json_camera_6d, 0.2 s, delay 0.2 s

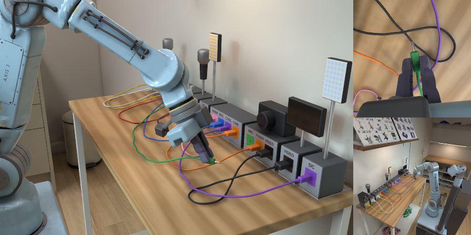R 65 78 779, 45 89 9, -43 31 -85, 11. Base. Camera 1211, -1 -94 -34
{"arm": {"position": [0.065, 0.078, 0.779], "rotation": [0.782, -0.346, -0.519, -0.428, 0.308, -0.850], "gripper": 0.011}, "base": [0.000, 0.000, 0.000]}

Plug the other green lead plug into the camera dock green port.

{"arm": {"position": [0.099, 0.057, 0.834], "rotation": [0.862, -0.476, -0.175, -0.004, 0.339, -0.941], "gripper": 0.000}, "base": [0.000, 0.000, 0.000]}
